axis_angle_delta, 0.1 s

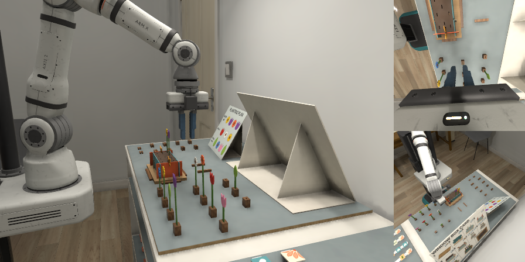R 436 -192 176, -1 1 -100, 100 -8 -1, 16. Camera 161 -956 359, 36 91 -21, 93 -37 -1

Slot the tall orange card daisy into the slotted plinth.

position: 0.2 -5.9 -0.2; rotation: -0.38 -0.92 0.02 0.5
